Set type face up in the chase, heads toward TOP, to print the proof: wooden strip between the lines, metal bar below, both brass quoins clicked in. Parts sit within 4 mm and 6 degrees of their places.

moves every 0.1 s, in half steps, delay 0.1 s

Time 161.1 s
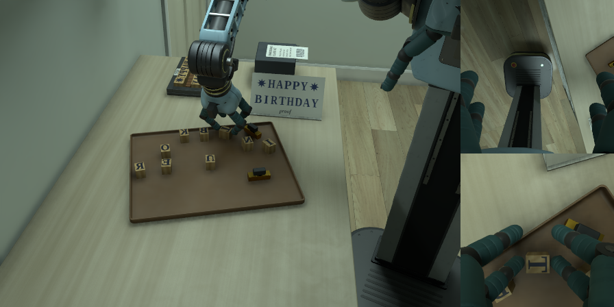C538 R500648468517591539592500460026t519479631i519521631m481522631r481479631e518563510 L571576381500600500412500547112t519566631i519434631m481434631r481566631e646534373

Rt500505499i500493498m500493499r500507498
Rt500510497i500485495m500485496r500515495
R503496500t500514494i500479491m500478491r500522491
R503486500t500497501i500504501m500499500r500501500
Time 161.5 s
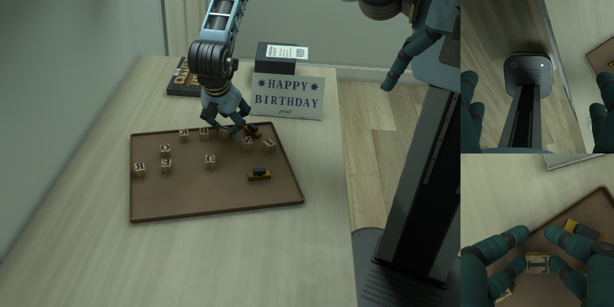C538 R500648468517591539592500460008t519487629i519511628m481519631r481481631e518563510 L571576381500600500412500547112t519566631i519434631m481434631r481566631e646534373

R503472500i500511504
R501452501r500500501
R501434504501502499500m500498500
R498426518500522500500i500502501r500502500
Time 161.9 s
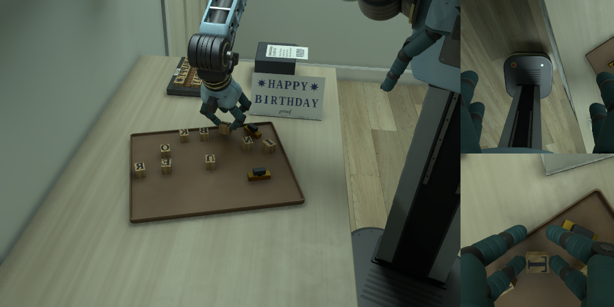C538 R500642468517591539592500460019t519482631i519517631m481520631r481480632e519561511 L571576381500600500412500547112t519566631i519434631m481434631r481566631e646534373

R497430538500544500500m500497500r500503499
R493444559500570500500
R489460573500588500500r500504499e543462537
R488474580500598500500m500496499e544468535
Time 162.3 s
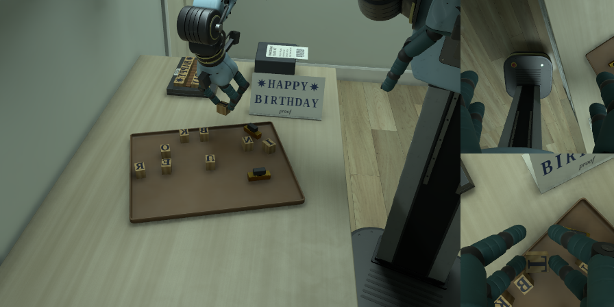C538 R499633474526591533579500439020t519482631i519518631m481520632r481480632e523556515 L571576381500600500412500547112t519566631i519434631m481434631r481566631e646534373

R488484583500604500500e543474534
R485490583500604500500r500504499
R483494584500604500500
R480496584501604501500m500495499
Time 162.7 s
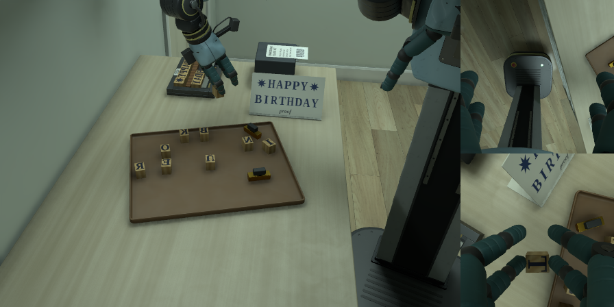C538 R497631486540591514534500406020t519482631i519518631m481520632r481480632e530550520 L571575381500600500412500547112t519566631i519434631m481434631r481566631e646534373

R480498584501604501500r500505499
R479498586501604501500m500495498e536494524
R479496586501604501500r500505498e535498525
R478496584500604500500m500495498e533502524
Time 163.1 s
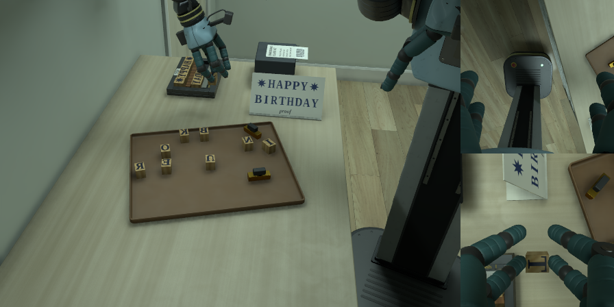C538 R493631499541591490477500403020t519482631i519518631m481519632r481480632e536548524 L571576381500600500412500547112t519566631i519434631m481434631r481566631e646534373

R476496586500604500500r500506498e532502522
R475498587501606501500e531502521
R475498587501604501500m500494498e529504519
R473502588501604501500e529506519
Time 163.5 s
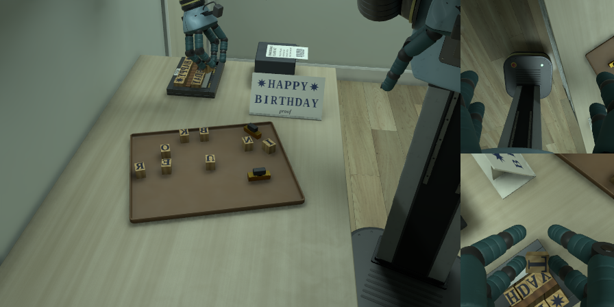C538 R489631512529591469427501432020t519482631i519518631m481519631r481481631e542548528 L571575381500600500412500547112t519566631i519434631m481434631r481566631e646534373

R472506590500604503500
R472516590500604503500r500507498e514502509
R473528588500600503500e497492494
R478538573501580501500e482494487
